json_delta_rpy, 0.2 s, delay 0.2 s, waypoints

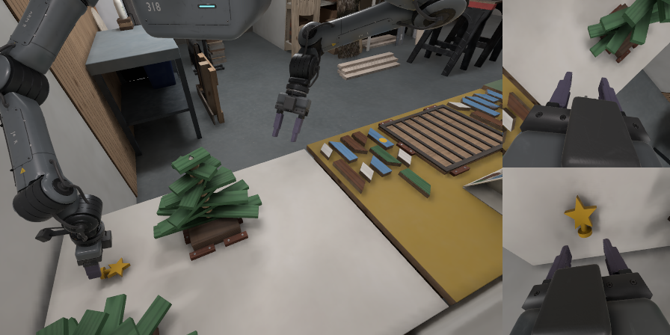R 503 -200 85, 23 -26 -94, 76 65 0, 62. L 30 230 254, 55 -12 -82, -20 -98 0, 52. Base. Camera 610 333 696, -66 -26 -70, -31 95 -6

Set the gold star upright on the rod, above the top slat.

{"right": {"position": {"x": -0.4, "y": 0.4, "z": -6.2}, "rotation": {"roll": -2.3, "pitch": -2.0, "yaw": 0.0}}, "left": {"position": {"x": -0.5, "y": -0.2, "z": -0.6}, "rotation": {"roll": 0.3, "pitch": 0.1, "yaw": -0.3}}, "base": {"forward": -1.0, "left": 0.4, "turn_left": 0.0}}
